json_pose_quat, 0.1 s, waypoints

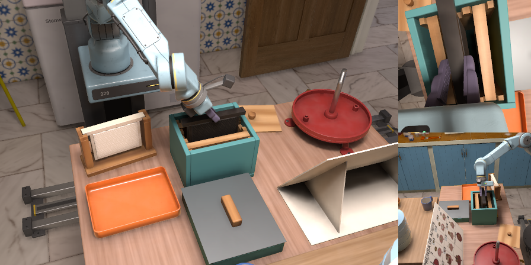R 655 193 191, 1 57 -82, 100 1 1, 20. Base. Camera 1419 -116 878, -70 25 -67, 31 95 2
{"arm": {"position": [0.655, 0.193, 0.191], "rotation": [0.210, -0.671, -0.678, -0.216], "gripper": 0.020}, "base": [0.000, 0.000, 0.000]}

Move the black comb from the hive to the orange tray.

{"arm": {"position": [0.655, 0.193, 0.241], "rotation": [0.209, -0.673, -0.676, -0.216], "gripper": 0.014}}
